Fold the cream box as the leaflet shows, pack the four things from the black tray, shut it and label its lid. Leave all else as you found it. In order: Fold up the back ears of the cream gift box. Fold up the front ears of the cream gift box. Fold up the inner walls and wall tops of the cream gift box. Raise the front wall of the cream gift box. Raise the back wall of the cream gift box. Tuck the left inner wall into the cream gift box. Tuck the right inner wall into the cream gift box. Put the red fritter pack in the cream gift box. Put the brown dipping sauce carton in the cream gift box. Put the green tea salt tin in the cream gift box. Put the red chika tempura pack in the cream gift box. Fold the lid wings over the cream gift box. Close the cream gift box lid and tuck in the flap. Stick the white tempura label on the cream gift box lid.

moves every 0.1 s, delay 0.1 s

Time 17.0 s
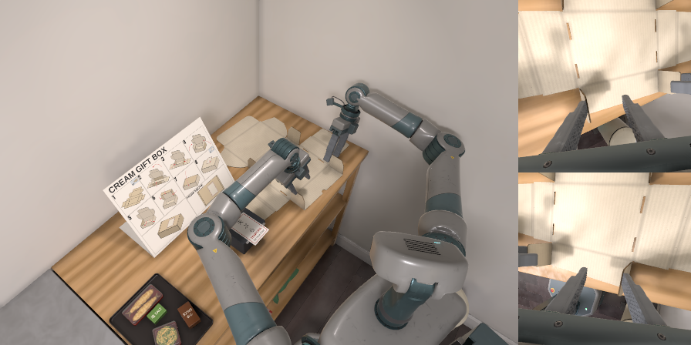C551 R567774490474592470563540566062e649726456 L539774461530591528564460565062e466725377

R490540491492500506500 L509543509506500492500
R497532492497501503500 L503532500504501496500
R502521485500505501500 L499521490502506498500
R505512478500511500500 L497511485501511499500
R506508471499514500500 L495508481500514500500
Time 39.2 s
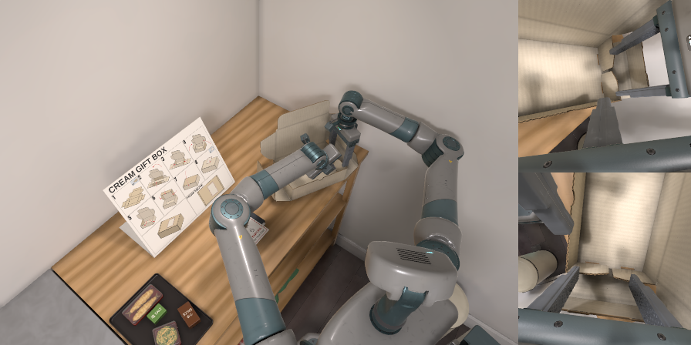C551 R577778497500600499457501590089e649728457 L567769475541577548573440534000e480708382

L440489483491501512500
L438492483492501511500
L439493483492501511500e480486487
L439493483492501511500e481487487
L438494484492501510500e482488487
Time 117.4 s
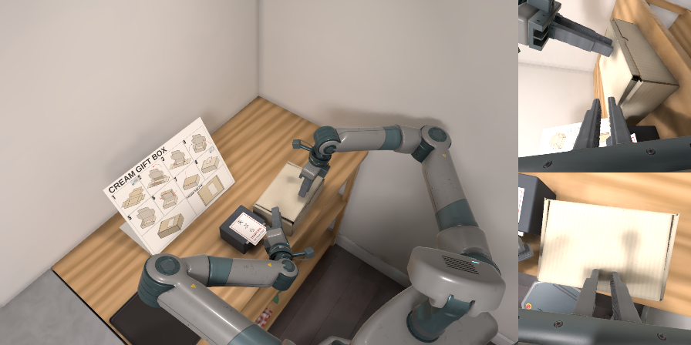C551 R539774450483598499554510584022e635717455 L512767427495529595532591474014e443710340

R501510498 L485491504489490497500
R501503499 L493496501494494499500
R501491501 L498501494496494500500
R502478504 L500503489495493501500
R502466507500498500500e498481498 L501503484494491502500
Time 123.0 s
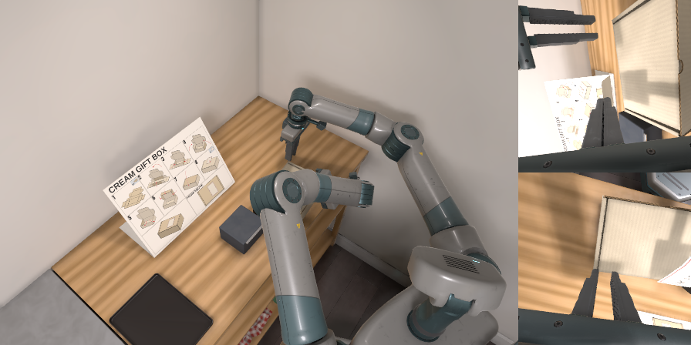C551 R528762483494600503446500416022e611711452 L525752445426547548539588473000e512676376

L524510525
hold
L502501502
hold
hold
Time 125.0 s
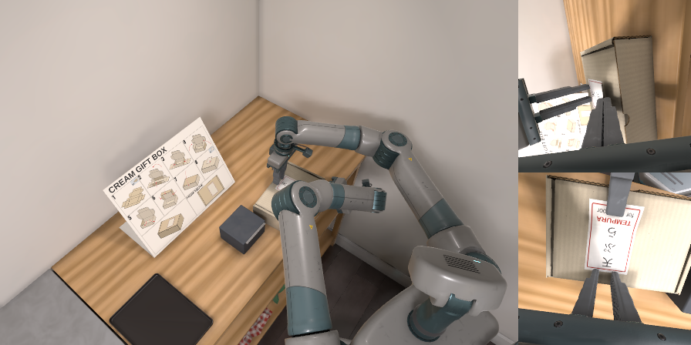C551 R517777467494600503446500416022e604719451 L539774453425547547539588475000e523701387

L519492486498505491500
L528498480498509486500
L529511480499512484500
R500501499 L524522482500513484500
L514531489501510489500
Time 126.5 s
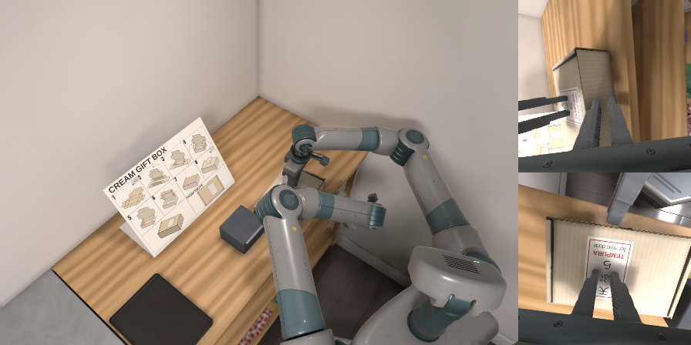C551 R530777458493600504446500416022e619719454 L551785445448563558554577465014e513704386

R525500482 L500498499
R517489488 L506491495
R508478494 L513484490
R500477498 L514485490
R499485498 L508491493
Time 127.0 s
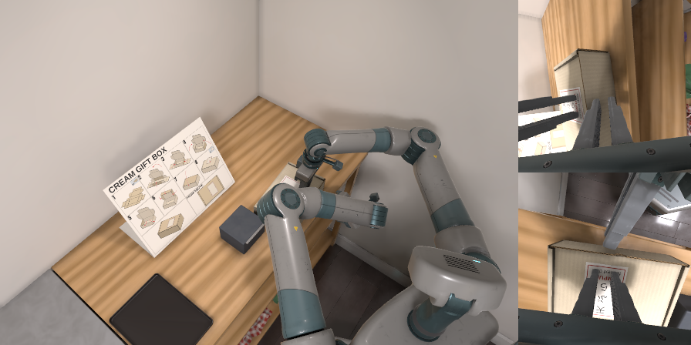C551 R539776453494600504446500416022e628718455 L552784445448563558554577465014e514703386

hold
hold
hold
hold
hold
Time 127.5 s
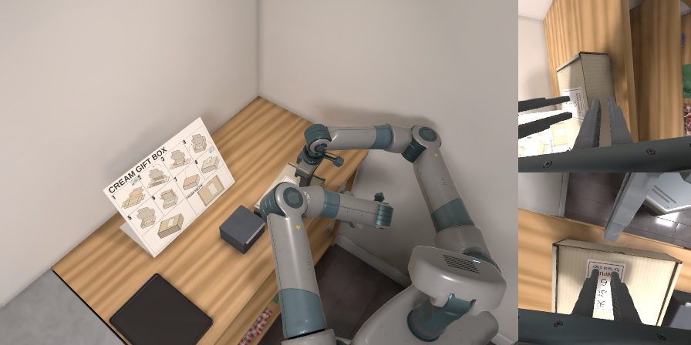C551 R539772452494600504446500416022e627716455 L554781443448563558554577465014e515702386

R499499498 L500498498
R498500499 L499498498
hold
hold
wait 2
R507486512499500502540 L493485490493499494540
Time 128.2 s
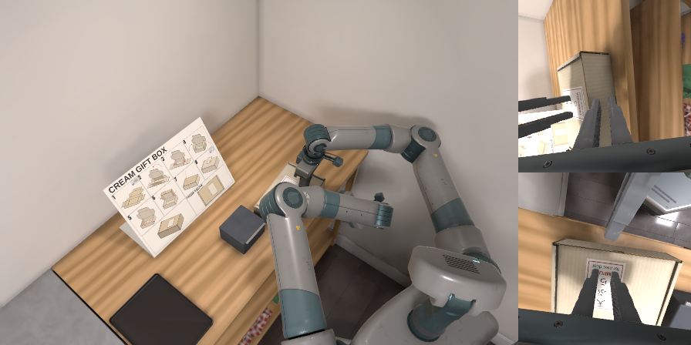C551 R539772452494600504446500416022e627716455 L554781443448563558554577465014e515702386

R514474525499500503540 L485471481486497488540
R519464536498500504540 L479459474481496484540
R520463537498500504515e523486498 L479456471480495482517
R520462538498500505500 L479455471480495482500
R521462538499501505500 L479454471480495482500
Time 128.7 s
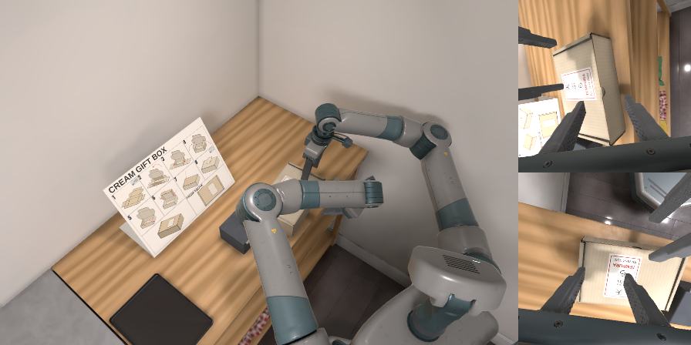C551 R545760465489599501446495416070e634713455 L548767434459582540569556454070e499695380

R521462538499501505500 L479454470479496483500
R520465536499501504500 L481456472480496484500e465490479
R513475525499500503500 L487469480486497488500
L493483489
R502496502 L498495495
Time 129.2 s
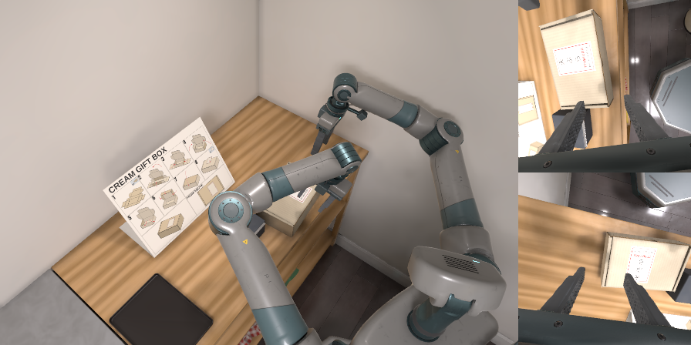C551 R553747479483599499446489417070e640708454 L541751424478596515581527447070e482690371

hold
hold
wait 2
L499500499
hold
hold
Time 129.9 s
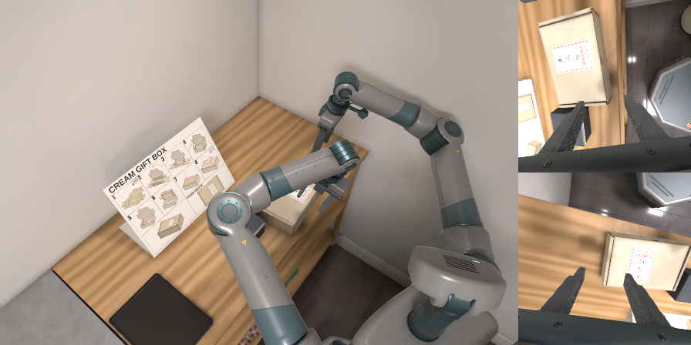C551 R553746480482598499446489416070e641708454 L540750423480597513581524447070e482689370

hold
hold
hold
hold
hold
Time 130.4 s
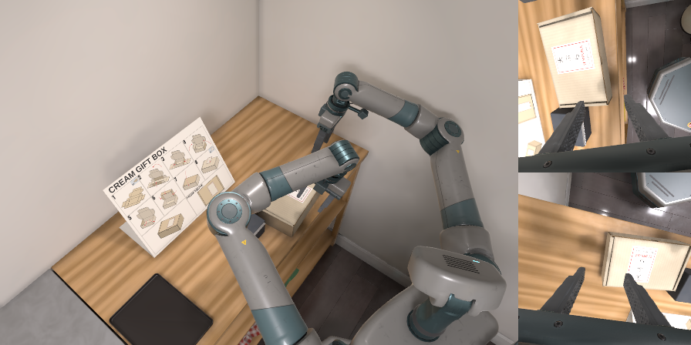C551 R553746480482598499446489416070e641708454 L540750423480597513581524447070e481690370

hold
hold
hold
hold
hold
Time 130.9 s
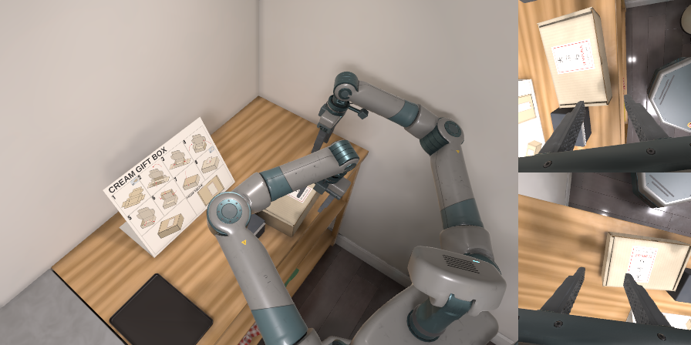C551 R553746480482598499446489416070e641708454 L540750423480597513581524447070e481690370

done
